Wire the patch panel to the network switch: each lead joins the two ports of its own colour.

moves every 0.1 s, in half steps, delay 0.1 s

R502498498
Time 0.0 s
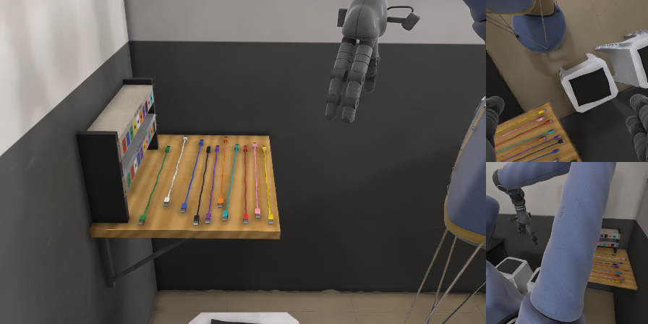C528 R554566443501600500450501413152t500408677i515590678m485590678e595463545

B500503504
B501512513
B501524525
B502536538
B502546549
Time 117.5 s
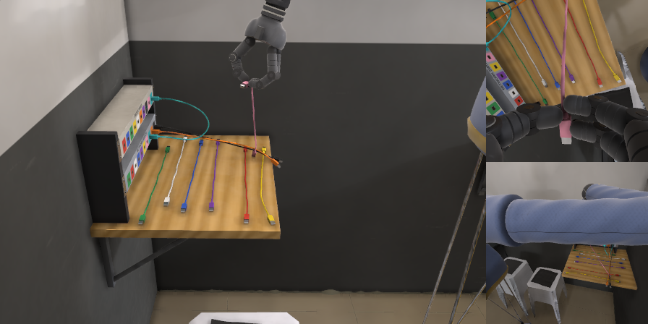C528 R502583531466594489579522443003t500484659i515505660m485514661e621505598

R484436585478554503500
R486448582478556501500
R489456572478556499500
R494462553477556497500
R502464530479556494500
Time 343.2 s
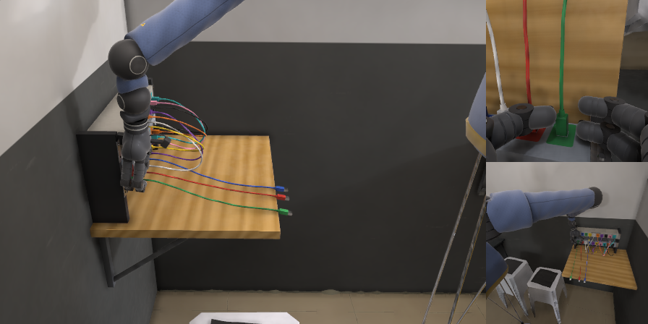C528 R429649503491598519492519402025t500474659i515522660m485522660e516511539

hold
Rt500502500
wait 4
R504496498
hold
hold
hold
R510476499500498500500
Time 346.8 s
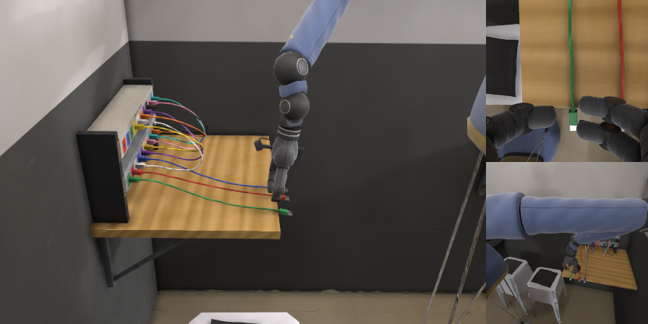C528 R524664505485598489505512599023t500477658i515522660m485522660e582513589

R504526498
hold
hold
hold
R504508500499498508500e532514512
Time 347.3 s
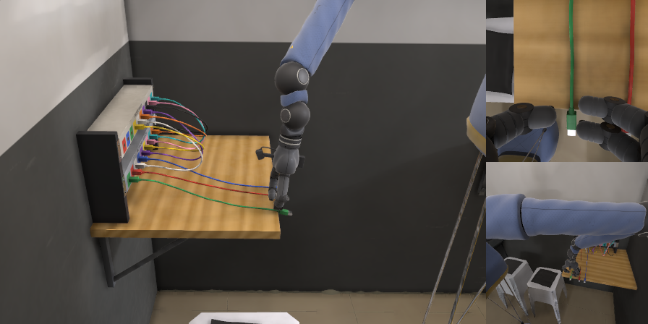C528 R525668505485598488504512599023t500477658i515522660m485522660e582516589

R506518499498496514500e550526516
R508524503498496516500e554532514
R504526501497496512500e539528509
R504526501497498508500
R502524500
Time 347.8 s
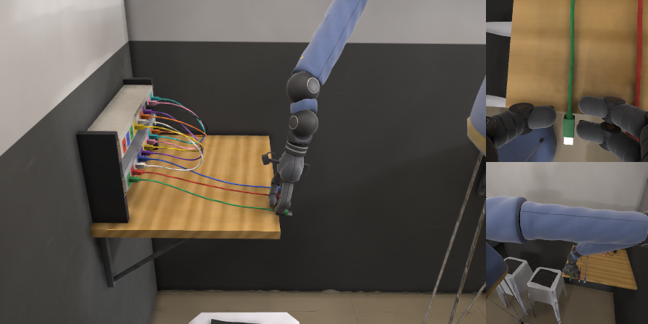C528 R525675505476596486499515599023t500477658i515522660m485522660e591523591

R502514498
R501504496500500500500
Rt500505500i500497501m500495500
hold
hold
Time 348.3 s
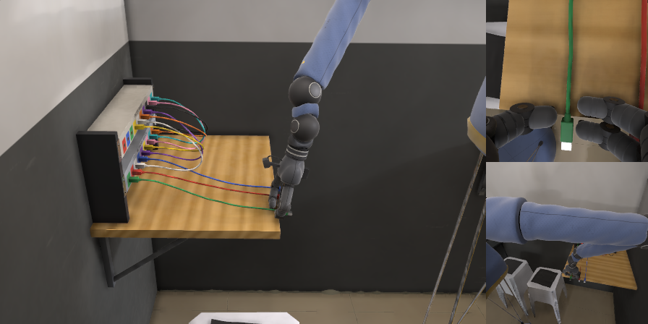C528 R525676505475596486499515599017t500480658i515519659m485519660e591524591

Rt500503500i500497501m500495500
Ri500497501m500495500
Rt500503501i500497502
Rt500498501i500497502m500501500
Ri500497501m500501500
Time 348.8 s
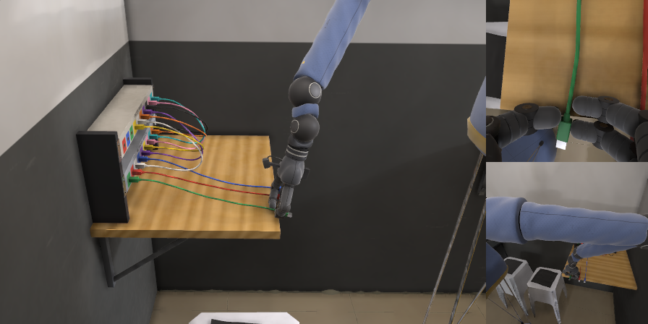C528 R525676505475596485499515599010t500482658i515514659m485515660e591524591

Ri500496501
Ri500496501
Ri500496501
Ri500496501
Ri500496501
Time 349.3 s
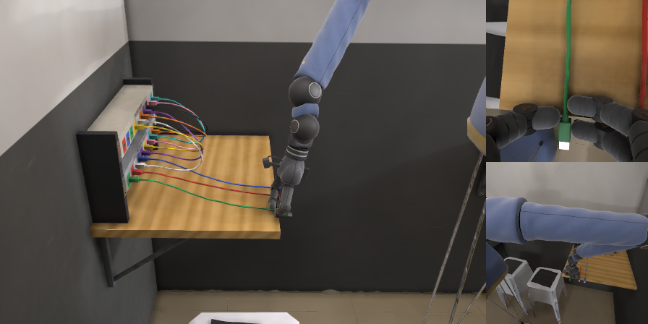C528 R525676505475596485499515599008t500481657i515508659m485516660e591524591

Ri500496501
Ri500496501
Rt500501501i500500499m500498499
Rt500504499i500499498m500496498
Rt500507498i500497497m500494497
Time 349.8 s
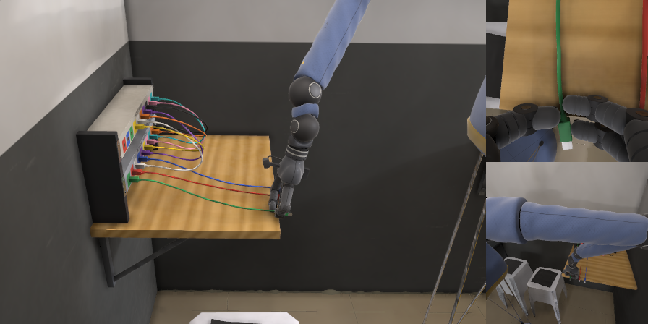C528 R525676505475596485499515599006t500482657i515505659m485515660e591524591

Rm500494497
hold
Rt500506498
Rm500494498
hold
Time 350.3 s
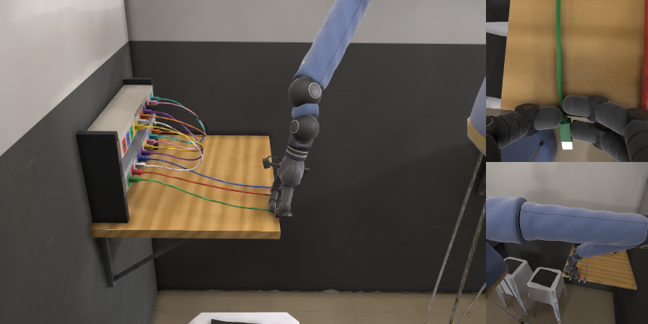C528 R525676505475596485499515599004t500483657i515504658m485514659e590524591

R498492500
R492474501500504500500
R486454500500510500500i500496499
R483440496502512500500t500504499i500497500m500495499
R477432497502518498500i500498500m500496499
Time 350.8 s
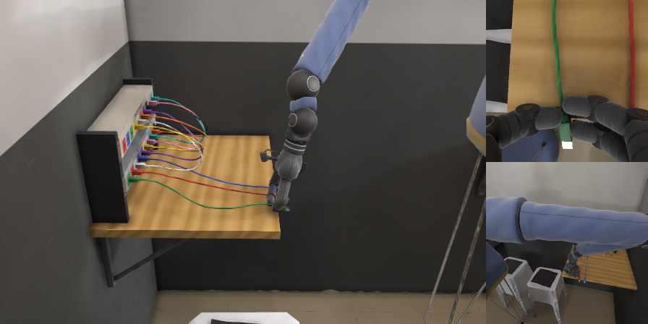C528 R522669505474596487505515599003t500483658i515504659m485514660e592521592

R470428500501530496500t500505498i500497499m500495498
R462426501499542494500t500506497i500496498m500494497
R454426502499554492500t500507497m500493497e461476491
R454428502499560490500i500495498e448474486
R452428502499562488500t500507496
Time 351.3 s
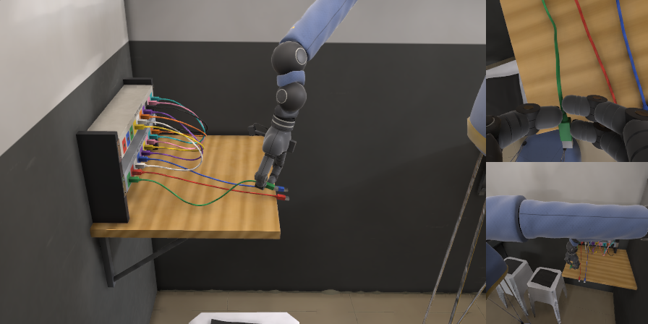C528 R512650506477597496544515589003t500483659i515504660m485514660e586515590

R454430504499562488500i500495497m500492497
R454430504497562490500t500508496
R454432504495562491500
R452436506495562491500e456472483
R451442508495562493500
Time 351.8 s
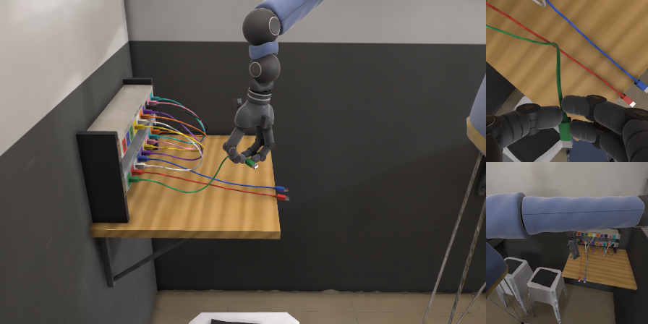C528 R500633509486599502586512550002t500484659i515503660m485514661e574509586

R449446508495562495500
R451454508494562497500
R449458508494562497500
R449464512494562499500
R449470512496562500500
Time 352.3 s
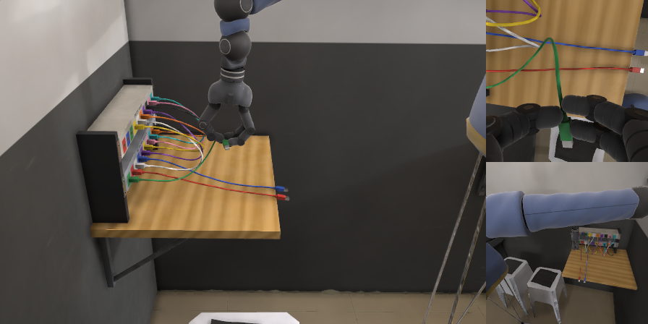C528 R486621512491600502599509494002t500484659i515503660m485514661e566506583

R447474513496562500500e474490487
R445478515496562500500e472490485
R445482515496562502500e472494483
R445488515498562502500
R444492517498562502500
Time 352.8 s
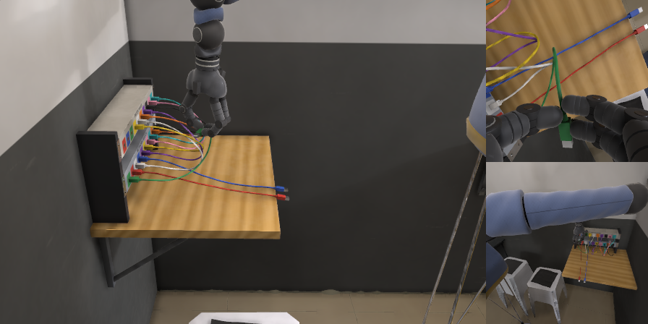C528 R470617517492600503580508440002t500484659i515503660m485514661e559504578

R444498517499562504500
R444498519500562504500
R444498517500562504500
R444498517500562504500
R441498515500562504500e451464464
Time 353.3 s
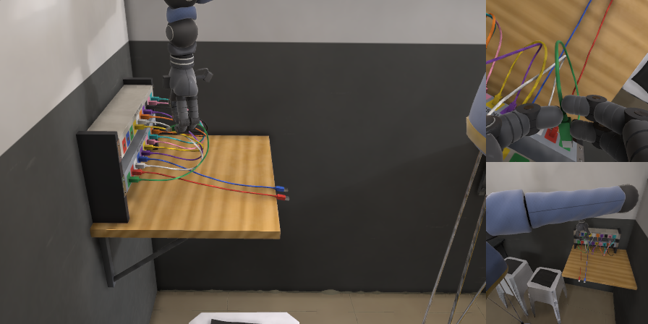C528 R454617522493600506533508406002t500484659i515503660m485514661e549506572

R441500515500556504500e447450458
R439502515502548504500e446476456
R447512511500534502500
R454518506500518502500
R462520503500508502500
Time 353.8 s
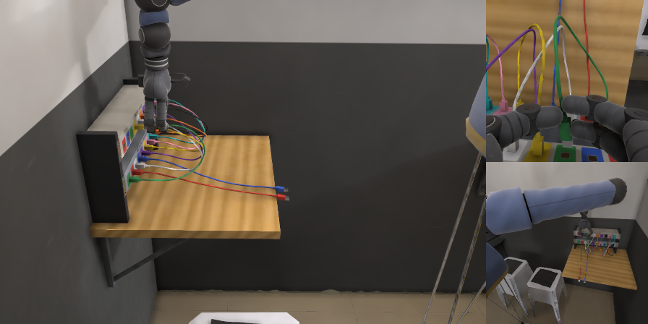C528 R439621526495600508496508400002t500484659i515503660m485514661e537501562

R468516500500500502500
R480510498t500506497i500497498m500494497
R492504497502498502500t500504498i500498499m500495498
hold
R504496498
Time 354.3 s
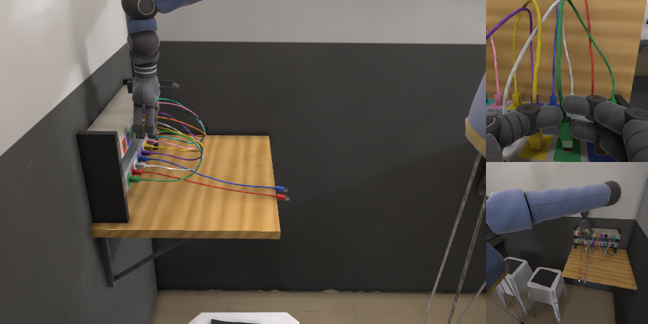C528 R433624526494599509496509400003t500483659i515504660m485514661e533503559

hold
hold
R500498496506500503500
R497498494511500505500
R495496495508500503500
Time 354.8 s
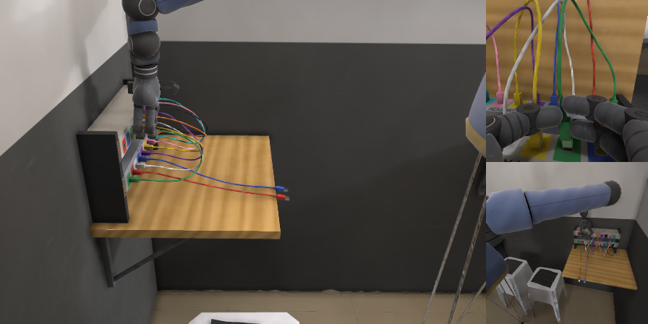C528 R433624526492599513496512401003t500483659i515504660m485514661e532503558

R496496497
R498498498
R500498500500504500500
R498496496500510500500
R495496491500516500500
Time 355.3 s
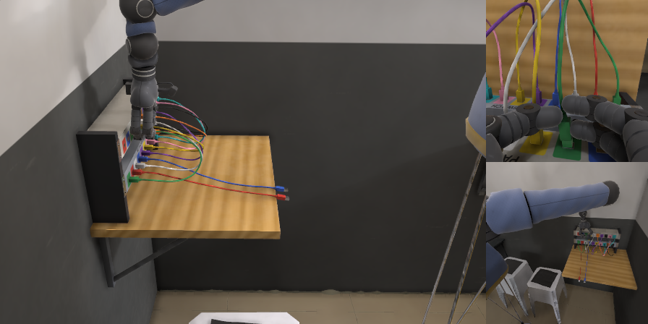C528 R432624526493599514494513401003t500483659i515504660m485514661e531503557

R495496489502514500500
R495496489502510500500
R495496493t500505497i500497498m500494497
R498496496500502500500t500506497i500496498m500494497
Rt500507497m500493497
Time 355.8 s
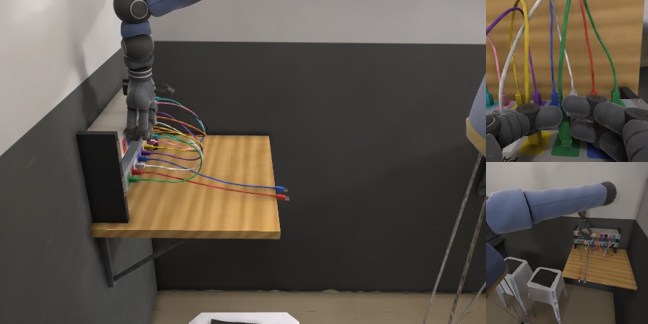C528 R431624525494599515485514402003t500483659i515503660m485514661e529504554

Rt500508496i500496497
Ri500495497m500492496
hold
hold
R494496497500492500500t500510494i500494496m500491495
R490496497502486500500t500516490i500490493m500486492e491496491
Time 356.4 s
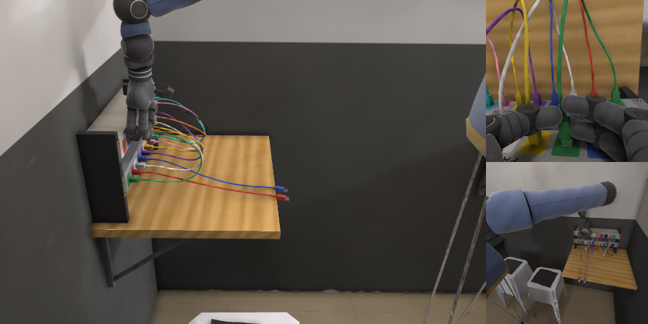C528 R431624525494599515485514402002t500483659i515503660m485513661e529504554

R486496498502482502500t500520487i500486490m500483490e493494493
R481494494500484504500i500486491
R475496495501490506500
R469496494501494508500
R471496491501500506500
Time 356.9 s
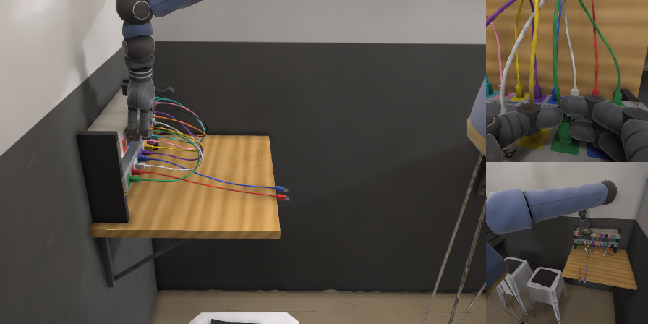C528 R429625525490598516496516401001t500484659i515501659m485513660e529503554

R477494491499508504500
R482494488498512498500
R490492487499512494500
R497492490499500492500
R501490494499488494500
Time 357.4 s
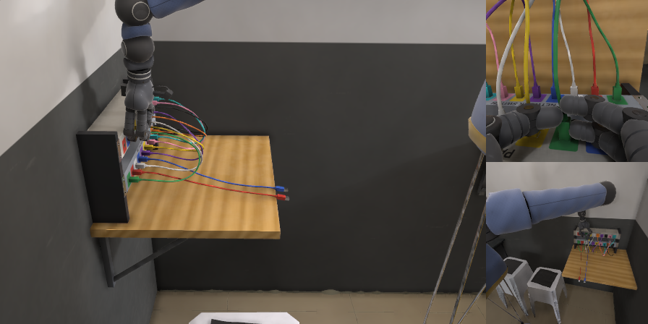C528 R429625525492598517487516402001t500483659i515501659m485512660e528504553

R505490495499488494500
R507490495
hold
R505492493500498498500
hold
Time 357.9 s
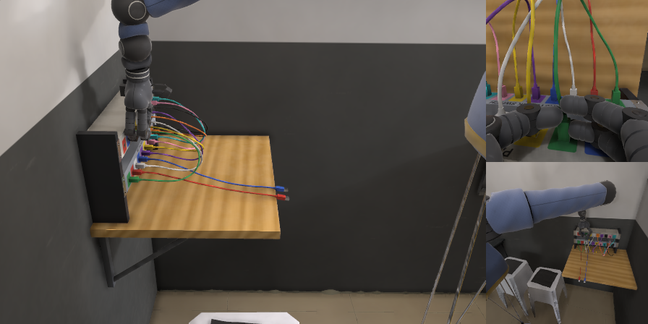C528 R429625525494599516493515401001t500484659i515501659m485512660e528503553

hold
R501492494
R499492494t500520487m500484491
R497492494t500514491i500495494m500490493
Rt500502498i500509499m500501498
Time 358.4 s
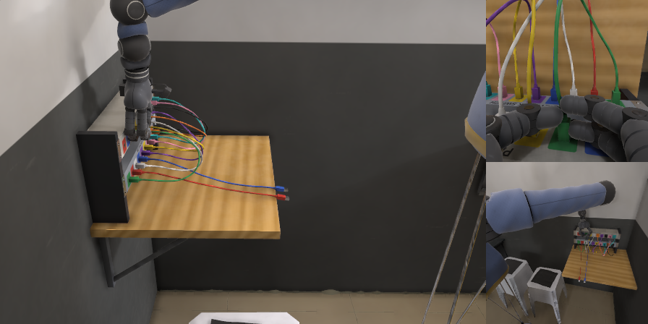C528 R429625525494599516493515401000t500484659i515501660m485512660e527503553

Rt500494500i500519500m500509499
R499494494t500492501i500519501m500510500
Rt500492501i500515501m500509500
Rt500495500i500506500m500504500
Rt500498499i500501500
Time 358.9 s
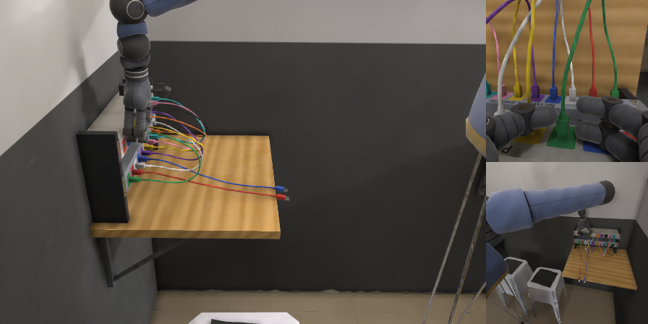C528 R428624524494599516494515401022t500477660i515521660m485521660e527503552

Rt500501499m500499500
hold
hold
Rt500501500
hold
R504492498
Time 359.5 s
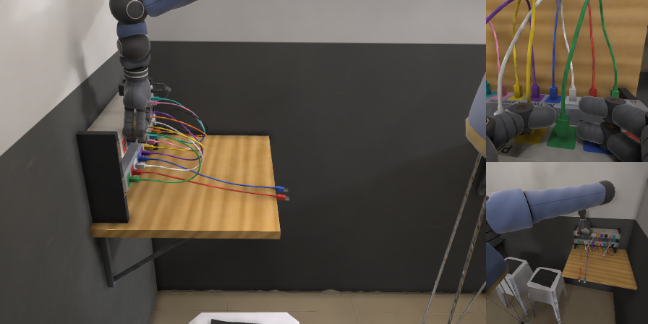C528 R428624524494599515494515401023t500477658i515522660m485522660e527503552

R512476499500498500500
R524458499500490500500
R547452502498466498500e539472538
R567456506496440497500
R580470510493422495500
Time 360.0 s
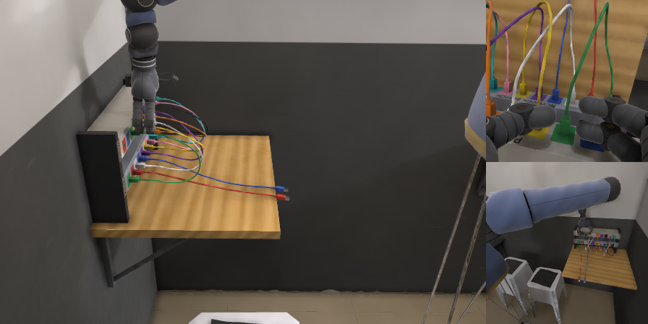C528 R437616525491599513518514403023t500477658i515522660m485522660e537497562

R582484510493412493500
R582492508495408491500e569490552
R580494508497408490500e562492545
R580494508499408492500e559490539
R584498508499408492500
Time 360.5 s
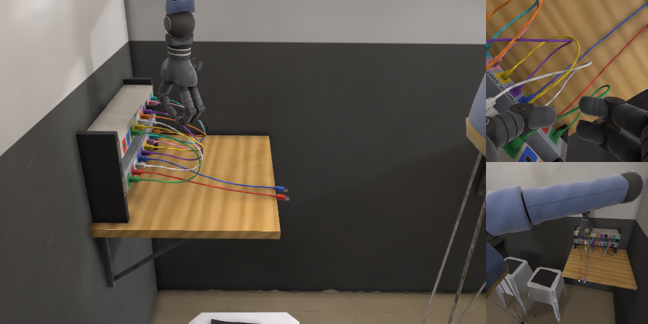C528 R458613528492600502585508448023t500477658i515522660m485522660e555494576

R586504508501408492500
R586510508503408492500
R588522509505408493500e545506525
R590530509506408497500e552510526
R594544509506408501500e566520532
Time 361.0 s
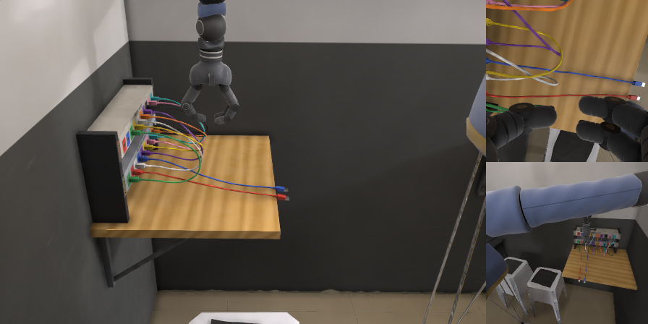C528 R479617531496600500597504522022t500477658i515522660m485522660e567494582

R596558508504410503500e577530535
R596570508505414505500e581536534
R592580509503418508500e585540532
R590586509499424510500e592542531
R588588511497428510500e596538529
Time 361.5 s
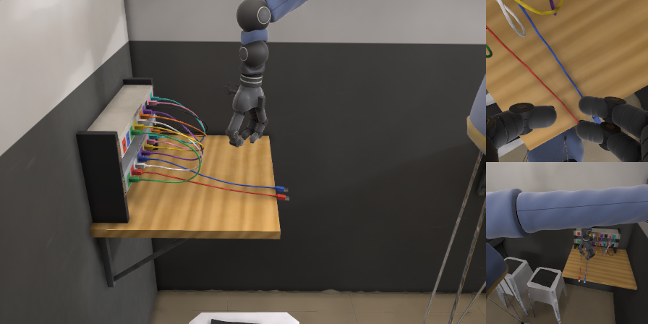C528 R505639534489599498546506589022t500477658i515522660m485522660e592504592

R586588512495428511500
R580586510495432509500
R563580508495446507500
R543572505495464505500
R525562503496480502500
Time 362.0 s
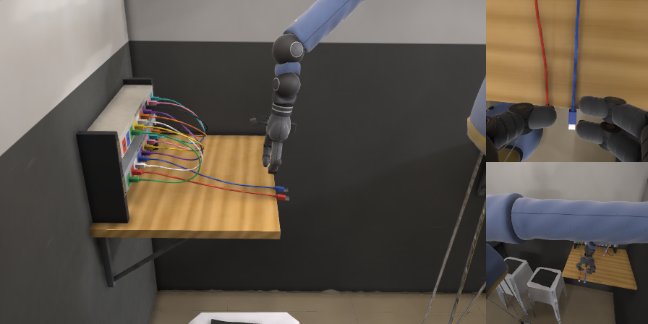C528 R523661536486598487493512599022t500477658i515522660m485522660e606510596

R512548499498492502500
R504524498500498502500
hold
hold
R504506500496506500500e508510501
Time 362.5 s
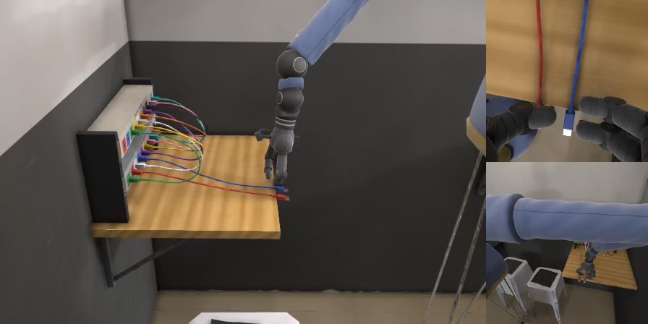C528 R525668536486598486489512599022t500477658i515522660m485522660e604512595

R502518502492512501500e506516499
R502524502494514501500e502514500
R500522500496510502500e498514498
R502524498e496514499
R502522498498502500500
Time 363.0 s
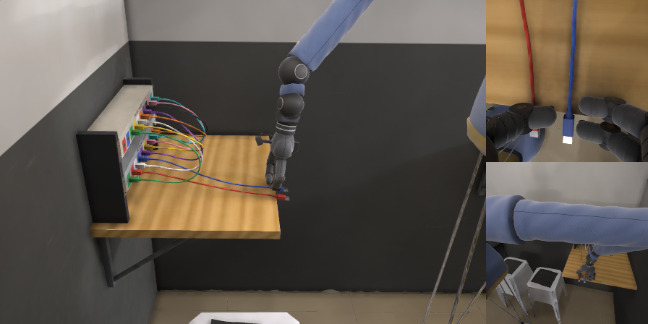C528 R524675536484597483498517599022t500477658i515522660m485522660e604516595

R504512498
Ri500500501
Rt500505500i500497502m500495500
hold
hold
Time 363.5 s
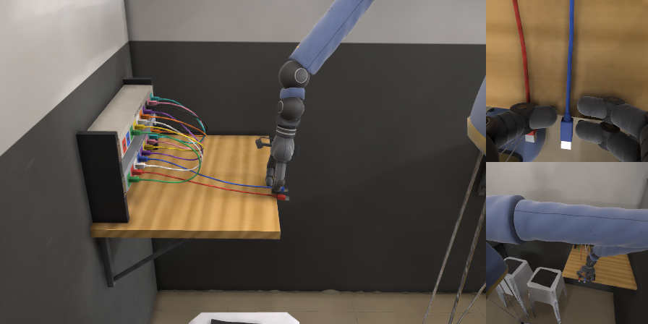C528 R525676536484597483498517599016t500480659i515519659m485519660e604516595

Rt500503500i500497501m500495500
R501500496t500503500i500497501m500495500
Rt500503500i500497501
Rt500498500i500497502m500501500
Rt500498500i500497502
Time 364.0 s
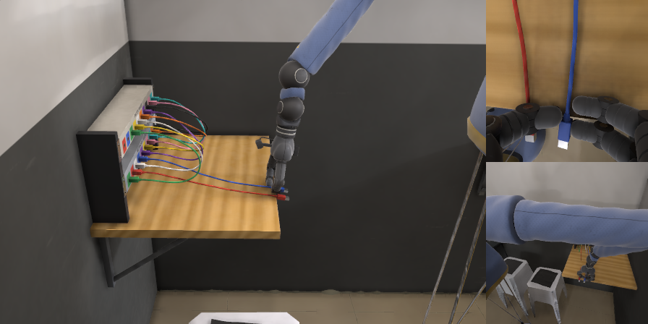C528 R525676536484597483498517599009t500483659i515514659m485515660e604516595

Ri500496501
Ri500496501
Ri500496501
Ri500496501
Ri500496501
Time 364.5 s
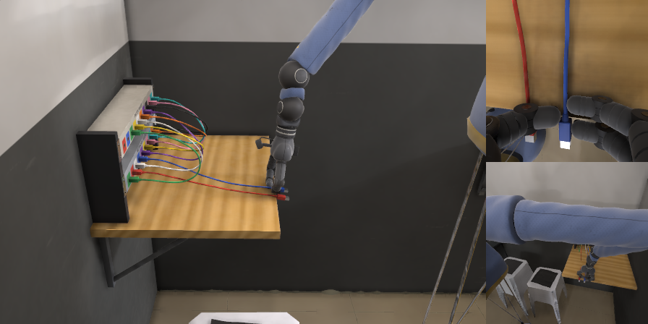C528 R524676536484597483498517598008t500481659i515508659m485516660e604516595

Ri500496501
Rt500501500i500501500
Rt500504499i500500499m500497499
Rt500507497i500498498m500495498
Rt500507497i500496498m500494498
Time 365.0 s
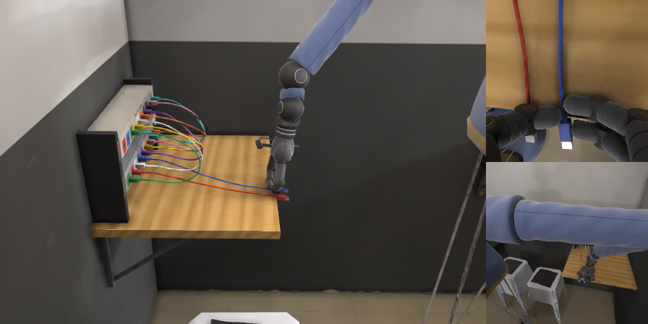C528 R525676536484597483498517598004t500484658i515506659m485515660e603516595

Rt500505498
Rt500504499m500496499
Rt500502500i500499500m500497499
hold
Ri500498500
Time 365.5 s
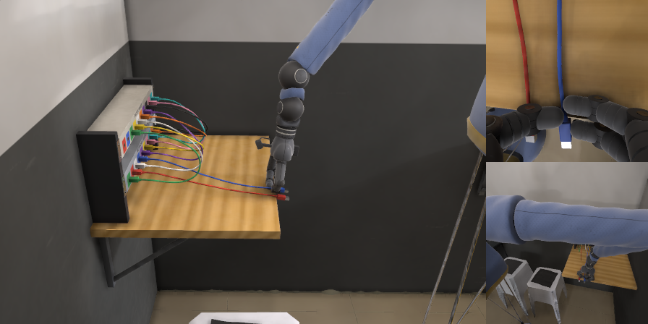C528 R525676536484597483498517598002t500485658i515505659m485515660e604516595

hold
R498488498500502502500
R492468497500504502500t500503499i500497499
R486450498500508500500
R482438498502514498500i500498499
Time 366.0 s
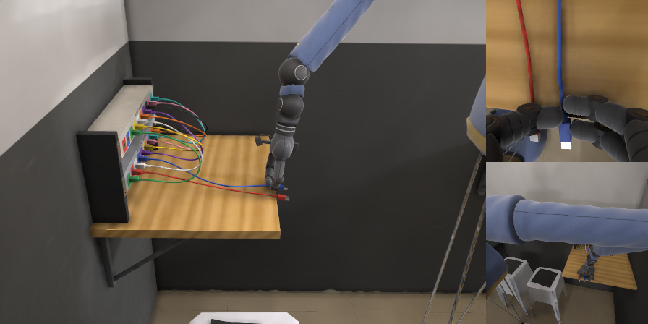C528 R523671536483597483501517598002t500485658i515505660m485514660e606515596

R475430493502522498500i500498499m500496499
R466424486502534498500t500504498i500497498m500496498
R457422479501548496500t500505498i500496498m500495498
R455424475501558494500t500506497
R452426472501564492500t500506497i500495497m500494497
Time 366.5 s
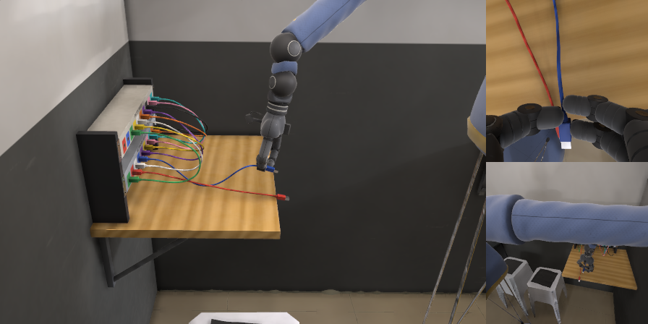C528 R513652533482598490537516592002t500485658i515504660m485514661e605512595

R452428472501564492500t500507497m500493497e438486487
R450428472499564492500e434482484
R452428474497564492500i500495497e438482483
R452432474497566492500e435484482
R451438476497566492500e433482482
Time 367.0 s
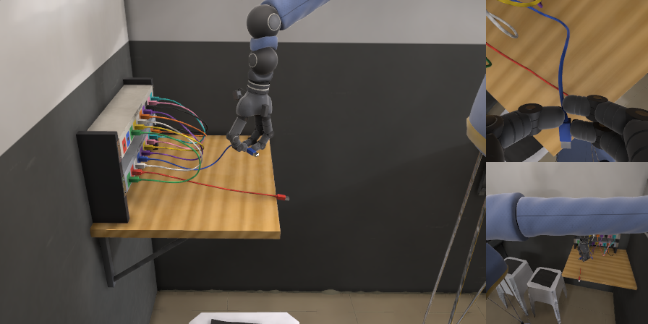C528 R500634527486599498583513554001t500486658i515504660m485514661e590508592

R449444476497564494500
R447450478495564495500
R447456478496566497500
R447460480496566497500
R445466482496566499500
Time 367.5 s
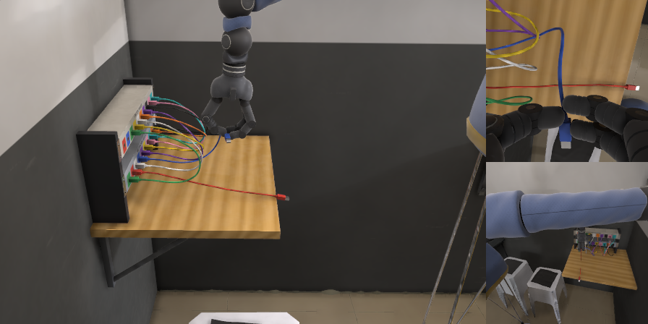C528 R486621522491600501600509497001t500486658i515504660m485514661e574504586

R444472485496566500500
R444478485496566500500
R442482485496564500500e448490472
R442488487498564502500e448490472
R440492489498566502500
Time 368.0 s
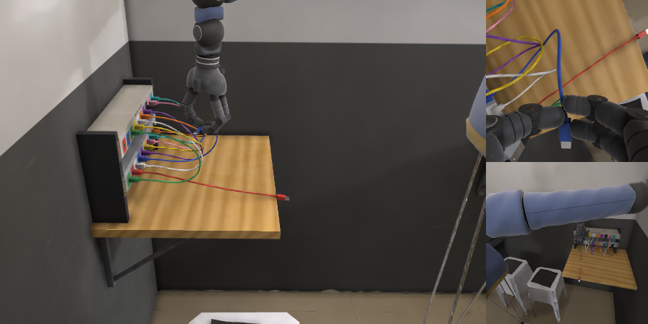C528 R471617519492600502583508445001t500486658i515504660m485514661e562503580

R440496489498566502500
R440500491499566504500
R438496489499564504500e452504468
R440498489499564504500e449488464
R438500489499560504500
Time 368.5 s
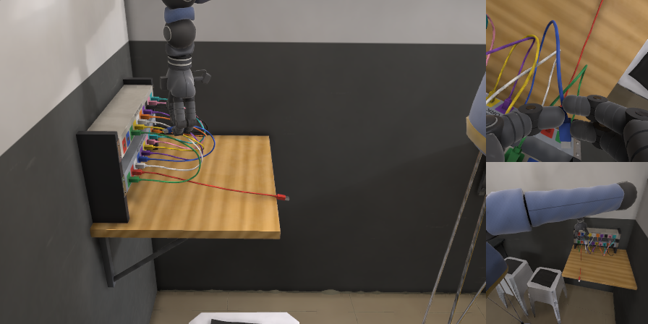C528 R453617517493600505531507405001t500486658i515504660m485514661e546502570

R437504492500554504500e449498460
R443512495500540504500e450504458
R449516496500522504500
R460518499500508502500
R466516500500500502500
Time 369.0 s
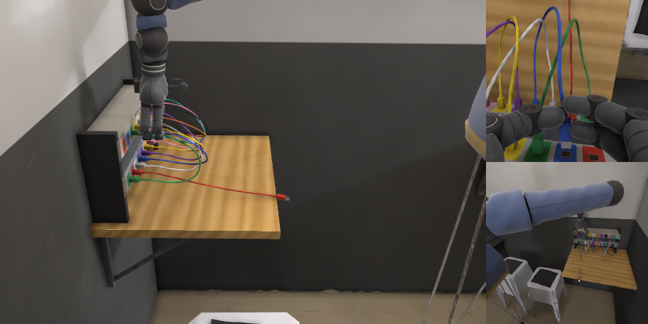C528 R438621516493600506500506400001t500486658i515504660m485514661e535503560

R478512499t500505497i500496498m500494497
R492504497t500503499i500497499m500496498
hold
hold
hold
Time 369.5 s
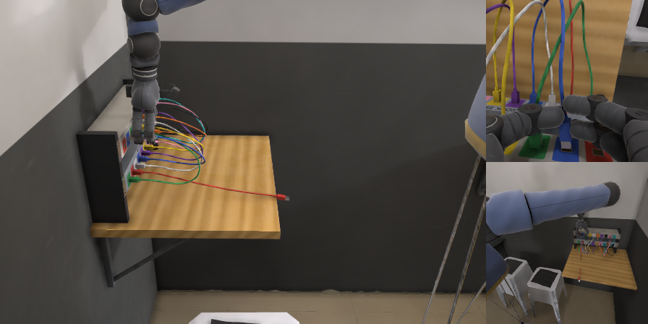C528 R434623516492599506501506400001t500485659i515504660m485514661e533504558

R498498496500498498500
R496498497501496494500
R493498495
R494498497
R498498500500502500500
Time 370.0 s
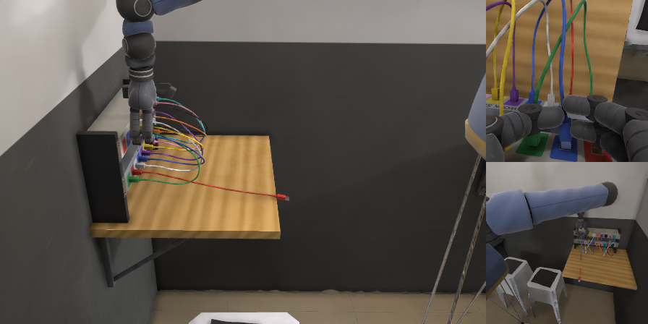C528 R433624516495600507503507400001t500485659i515504660m485514661e530504555

R500496500500506500500
R498496496500510500500
R495496491500514500500
R495496489500516500500e484500484
R495496489502514500500t500504498m500495498e482490484
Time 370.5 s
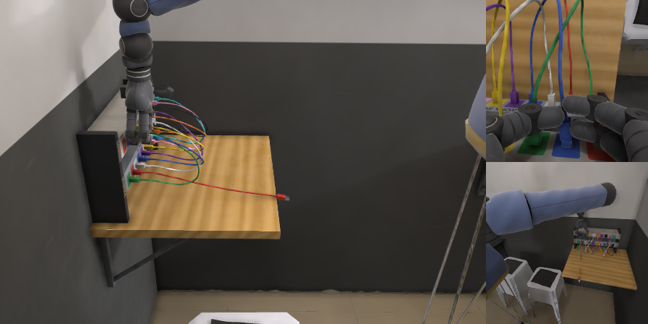C528 R432624515496600507493507400001t500485659i515504660m485514661e528504554

Re486494488
R497498494500502502500t500505497i500496498m500494497
Rt500506497i500495497m500494497
Rt500507496
Rt500509495i500493496m500491496
